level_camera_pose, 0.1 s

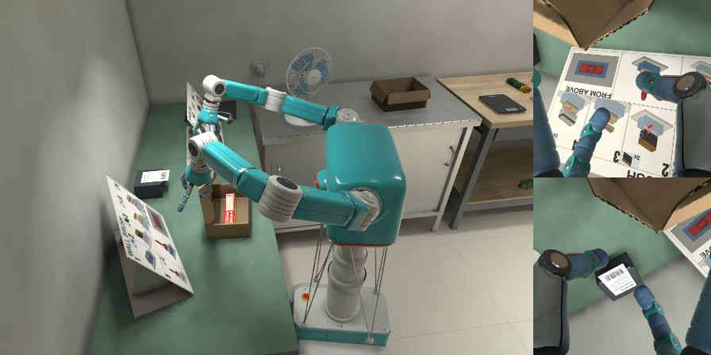R -263 774 1284, -26 94 -21, -85 -33 -41, 36, tips 0 -25 123, 97 0 108, 0 25 123, -96 0 108. L -251 773 954, -27 94 19, 89 33 -33, 36, tips 0 25 123, 94 0 110, 0 -25 123, -93 0 112. Base. Camera 1045, -1 60 80, 100 2 0
R434693571474594479415467459036t500500500i500500500m500500500r500500500 L437693488473594519589533467036t500500500i500500500m500500500r500500500 B500500500

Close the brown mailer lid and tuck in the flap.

R429695569473594479415467459036r501500500 L433694490472594519588533467036i503500497r498500498
